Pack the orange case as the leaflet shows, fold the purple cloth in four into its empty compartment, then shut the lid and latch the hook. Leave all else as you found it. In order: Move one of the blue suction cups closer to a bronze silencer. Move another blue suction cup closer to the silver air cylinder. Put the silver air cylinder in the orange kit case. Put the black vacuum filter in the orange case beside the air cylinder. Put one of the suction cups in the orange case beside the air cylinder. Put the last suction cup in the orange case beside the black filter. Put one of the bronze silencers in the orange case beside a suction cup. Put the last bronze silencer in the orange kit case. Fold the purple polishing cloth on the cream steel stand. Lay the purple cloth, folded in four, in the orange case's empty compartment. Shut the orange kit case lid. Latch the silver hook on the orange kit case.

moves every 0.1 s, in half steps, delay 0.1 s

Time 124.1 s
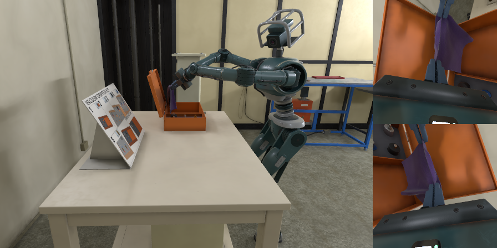C517 R479553641431550448438422508002e572508716 L480555610434557548562578492003e571527533

R516476484501500490500 L516474484501500490500
R512482487499500494500 L514482488
R507490495 L507490495498500496500
L502496498
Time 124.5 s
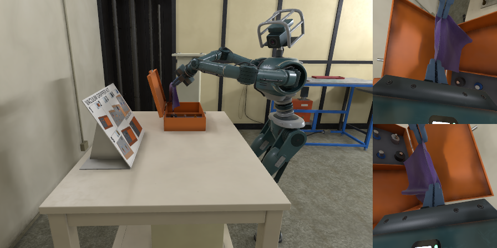C517 R482548637434554448433426508002e573505715 L483550607437561549567574493003e573524530

hold
hold
hold
hold
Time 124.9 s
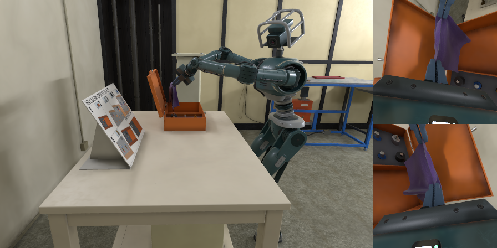C517 R482548637434554448434426508002e573505715 L483550607438561548567574492003e573524530

hold
hold
hold
hold
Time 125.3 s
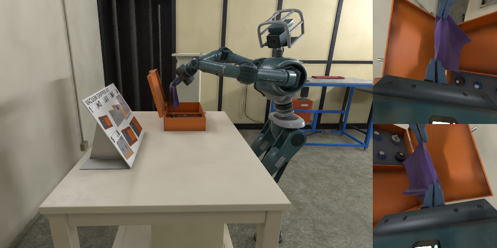C517 R482549638434554448434426508002e573505715 L483550607438561548567574492003e573524530

hold
hold
hold
R498510504 L498510502500500502500
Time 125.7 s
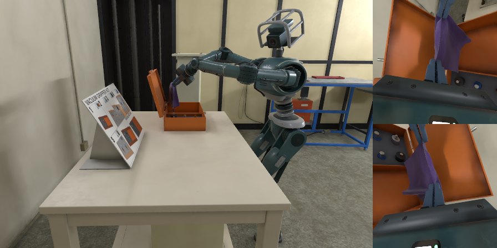C517 R482549638434554448434426508002e573505715 L483550607438561548567574492003e573524530

R495520507502500502500 L497522506502500504500
R490528515501500506500 L492530515501500506500
R485528520499500508500 L486530518499500508500
R484532520499500508500 L480532518499500508500
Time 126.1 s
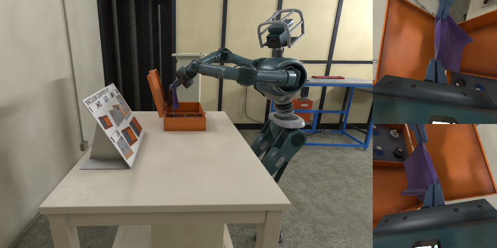C517 R481553640432552448436424507002e573506716 L482554609436559549564576493003e572526530

R480532514499500510500e493532507 L478532514499500508500
R481528508499502510500e491534505 L481530508499500508500
R483524506499502506500e492528501 L485522506499500508500
R489512505500500504500e496512500 L492512503
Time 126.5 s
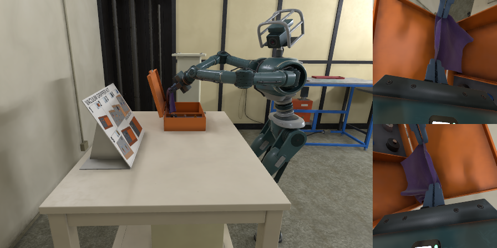C517 R477560643429548449441420508002e571513717 L477561612432555549559580492003e570530534

Re498506500
hold
hold
hold
